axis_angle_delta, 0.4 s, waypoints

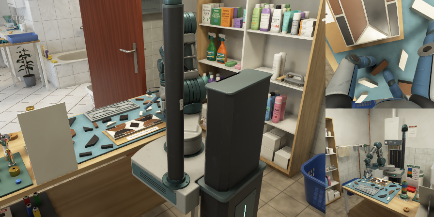R 403 -232 879, 0 0 -100, 45 -89 0, 31, tips 0 -25 157, 124 0 138, 0 25 157, -124 0 138. Base. Camera -563 653 1510, 68 -60 -42, -67 -74 -3

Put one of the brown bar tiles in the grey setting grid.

position: 0.0 0.0 -0.2; thumb: 0.0 0.1 0.0; index: 0.0 0.0 0.0; middle: 0.0 0.0 0.0; ring: 0.0 0.0 0.0
base: 0.0 0.0 0.0
